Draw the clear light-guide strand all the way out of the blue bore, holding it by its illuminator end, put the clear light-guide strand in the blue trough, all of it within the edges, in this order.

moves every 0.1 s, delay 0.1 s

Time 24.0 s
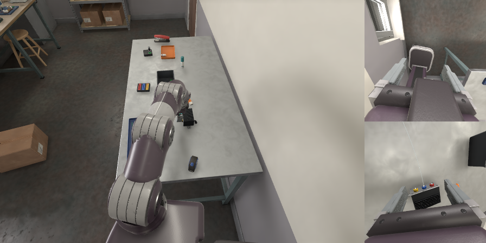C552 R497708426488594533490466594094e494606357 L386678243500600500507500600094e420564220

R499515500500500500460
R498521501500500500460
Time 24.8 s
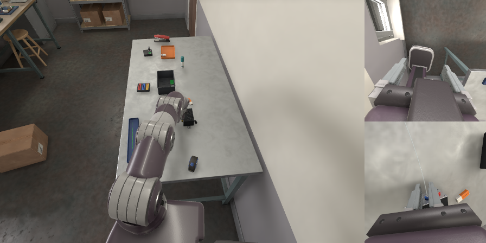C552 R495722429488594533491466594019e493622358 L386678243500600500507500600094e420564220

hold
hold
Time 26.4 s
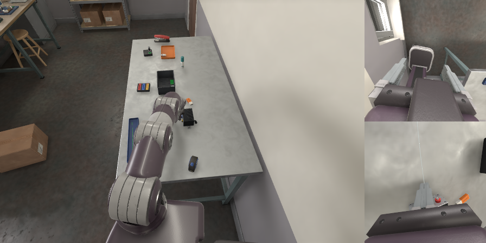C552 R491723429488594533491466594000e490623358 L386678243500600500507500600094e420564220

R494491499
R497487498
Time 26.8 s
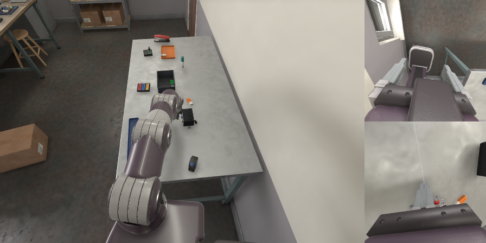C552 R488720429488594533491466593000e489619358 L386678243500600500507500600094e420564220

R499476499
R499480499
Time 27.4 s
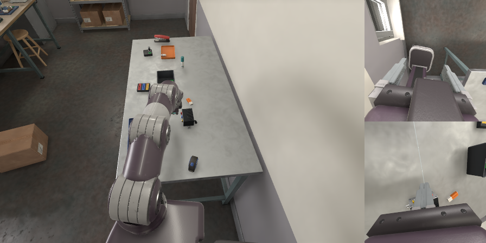C552 R488709429488594533491466593000e489608358 L386678243500600500507500600094e420564221

hold
hold
R497497494499503500500
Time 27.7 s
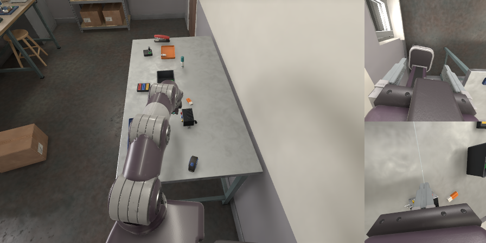C552 R488709429488594533491466594000e488608358 L386678243500600500507500600094e420564220

R493495489498507501500
R488492482496511501500
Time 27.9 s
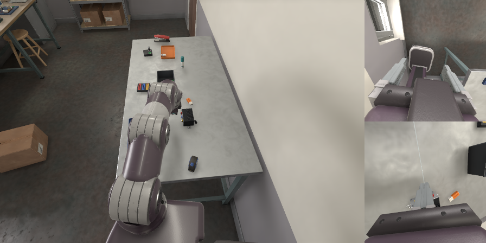C552 R487708427489594532493467594000e488607358 L386678243500600500507500600094e420564220

R483491476495515501500
R481491474494517501500
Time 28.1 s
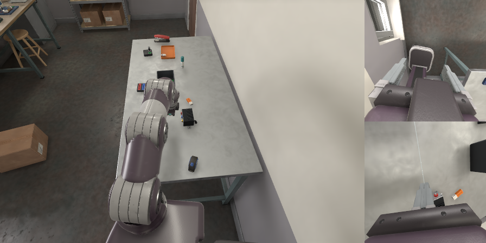C552 R484707423491595530503470595000e486603358 L386678243500600500507500600094e420564220

R480492473494518502500
R480493472494517502500
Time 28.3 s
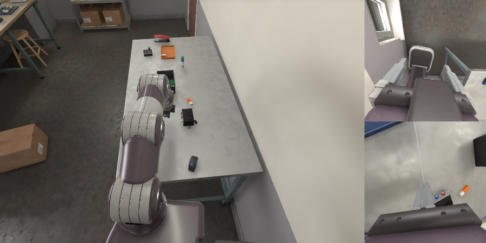C552 R480705418494596528515474595000e483598357 L386678243500600500507500600094e420564221

R480493472494517503500
R481494473494518503500
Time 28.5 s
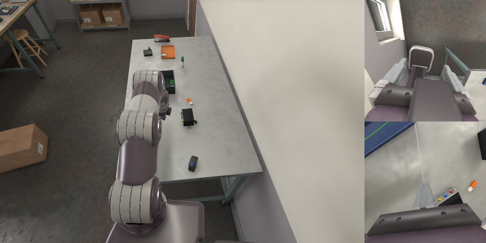C552 R475704412496597524528478593000e479593356 L386678243500600500507500600094e420564221

R480495473494518504500
R479496473494517504500
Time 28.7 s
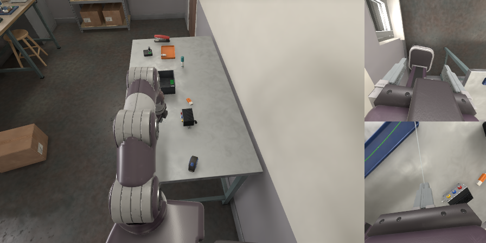C552 R471703407496598521541482590000e476590355 L386678243500600500507500600094e420564221

R480497473495517504500
R480498473495517504500
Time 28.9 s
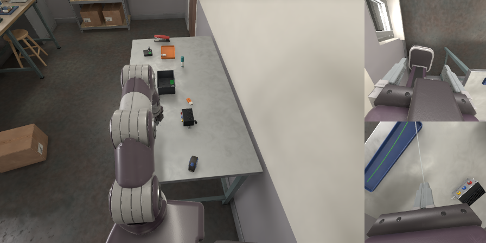C552 R467702401496598518552487584000e473587354 L386678243500600500507500600094e420564221

R480499473495517505500
R480500474496517505500
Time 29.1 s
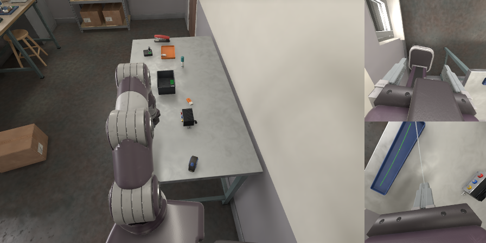C552 R462702395495599515563491577000e470585353 L386678243500600500507500600094e420564221

R479500474496518506500
R479501474496518506500
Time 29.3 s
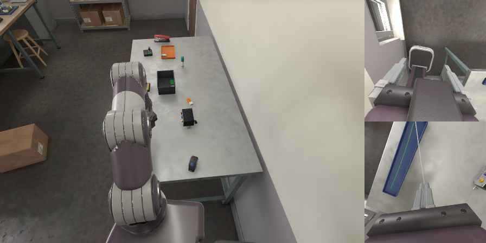C552 R458702390494599513573496568000e468583352 L386678243500600500507500600094e420564221

R479502474497517506500
R479503474498517506500
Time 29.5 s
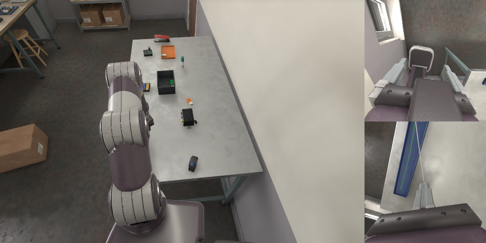C552 R453703385491599512581500558000e465582350 L386678243500600500507500600094e420564221

R480504474498517506500
R480505474498517507500
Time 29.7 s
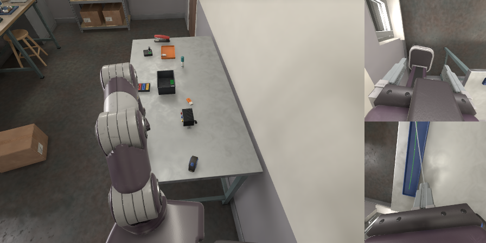C552 R449704379489599512588504547000e462582348 L386678243500600500507500600094e420564221

R480505475498517507500
R481505477499516506500
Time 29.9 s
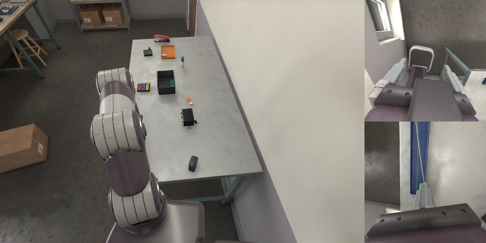C552 R444705374486598512593509535000e461583344 L386678243500600500507500600094e420564221

R483506479499514506500
R487505483499511505500
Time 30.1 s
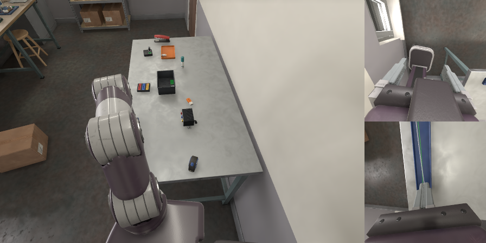C552 R440707369484598513596513524000e459585339 L386678244500600500507500600094e420564221

R492503488500508503500
R496501493
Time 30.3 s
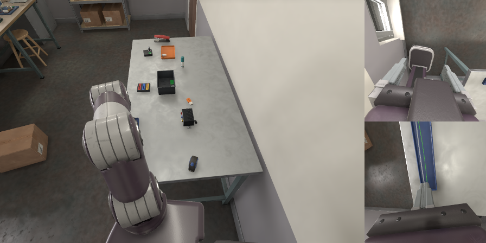C552 R438708366482597514597516516000e458587335 L386678244500600500507500600094e420564221

R498500496500502501500
R499499498
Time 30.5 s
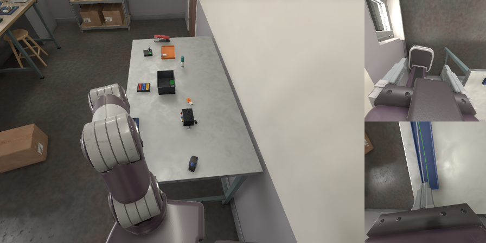C552 R437708365481597515598516514000e458588333 L386678244500600500507500600094e420564221

hold
hold
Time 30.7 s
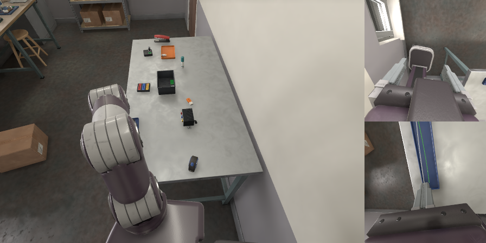C552 R436708365481597515598517513000e457588333 L386678244500600500507500600094e420564221

hold
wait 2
R502499499
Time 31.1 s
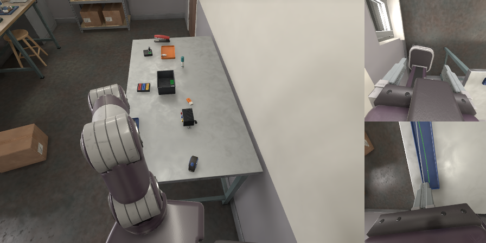C552 R436708365481597515598517513000e457588333 L386678244500600500507500600094e420564221

hold
hold
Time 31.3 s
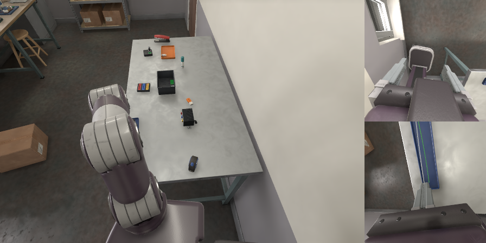C552 R437708365481597515598517513000e458588333 L386678244500600500507500600094e420564221

R501499499
hold
R501500499
R501502502
R501505505501499500500
